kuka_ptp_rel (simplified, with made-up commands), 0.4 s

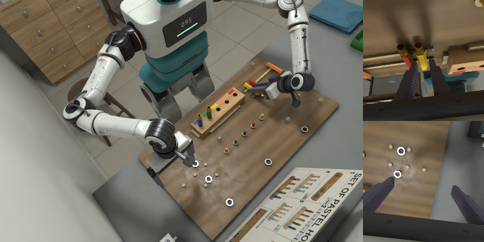R joints 91 58 -78 89 -90 102 -152, 494 -358 175, 0 0 -100, 6 -100 0, 128. L joints 93 21 -121 66 136 -99 39, 382 163 57, -71 -4 -71, 6 -100 0, 26. Torso joints 339. Base. Camera 809 -448 970, -48 24 -84, 62 77 -14

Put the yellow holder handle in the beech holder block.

L: PTP_REL {A1 -1.80, A2 -0.54, A3 0.24, A4 -1.30, A5 -1.08, A6 0.60, A7 -0.40}
L: GRIP(0.0)
